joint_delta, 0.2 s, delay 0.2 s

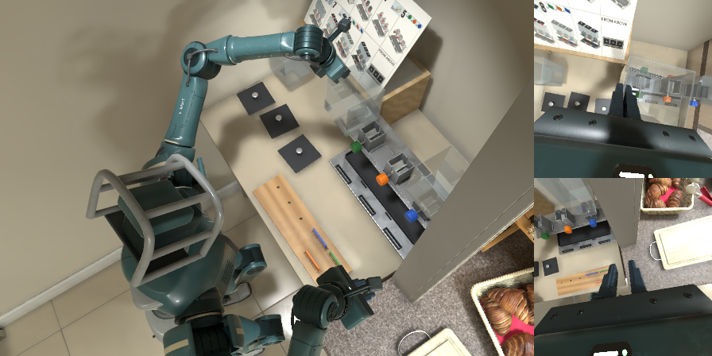R joints 152 57 -111 115 -70 81 42, 420 -215 443, 56 13 -82, 25 -97 1, 20. L joints 136 47 -113 78 -82 86 40, 568 343 431, 48 12 -87, 22 -98 -1, 3. Torso joints 360. Base. Camera 273 -358 1392, 2 43 -90, 96 -26 -11

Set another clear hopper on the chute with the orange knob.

R501500501499501501499500 L458353522431508494594501
